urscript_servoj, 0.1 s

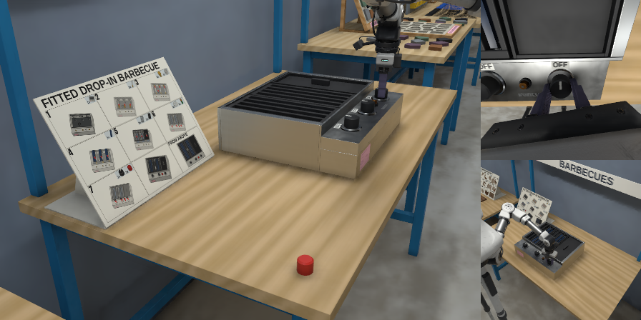R joints -38 105 105 126 87 69 -97, 599 -142 124, 0 0 -100, 21 -98 0, 36. Torso joints 670. Base. Camera 257 1268 543, 47 -78 -42, -86 -51 -2
servoj([-0.6706, 1.8321, 1.8376, 2.2051, 1.5100, 1.2035, -1.7005])
rq_move(170)
set_torso([0.670])
set_base([0.000, 0.000, 0.0000])

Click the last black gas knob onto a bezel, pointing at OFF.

servoj([-0.6707, 1.8318, 1.8376, 2.2046, 1.5092, 1.2040, -1.6994])
rq_move(145)
